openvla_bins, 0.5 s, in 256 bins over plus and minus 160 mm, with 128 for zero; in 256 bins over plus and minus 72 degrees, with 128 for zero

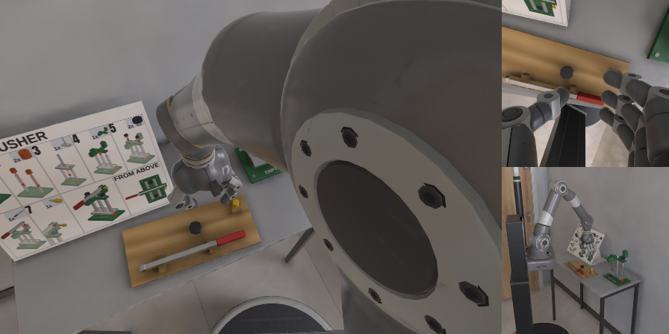R -105 64 684, -6 49 87, 84 -45 31, 44, tips 0 -35 176, 30 32 178, 0 33 178, -30 32 178. Base. Camera 804, 7 -49 -87

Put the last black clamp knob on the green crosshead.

101 177 167 130 113 101 73 128 128 128 128 128 128 128 128 128 128 128 128 128 128 128
